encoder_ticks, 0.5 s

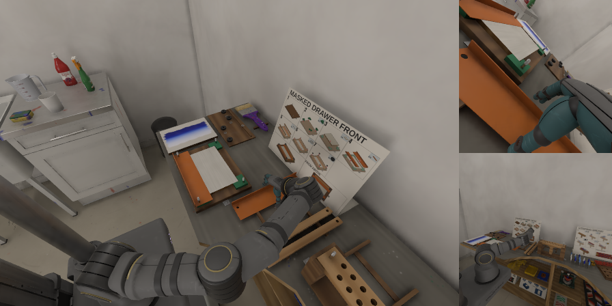R joints 37 79 76 61 -28 71 -80, 571 85 40, 0 16 -99, -1 99 16, 78, tips 12 -7 104, 17 82 106, 3 85 106. Torso joints 513. Base. Camera 262 -261 703, 28 65 -71, 89 -44 -5
2474,2947,2910,2742,1731,2850,1135,78,12,-7,104,17,82,106,3,85,106,513,0,0,2048

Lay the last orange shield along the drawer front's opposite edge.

2474,2979,2913,2742,1705,2837,1127,79,12,-7,104,18,89,104,3,86,106,513,0,0,2048
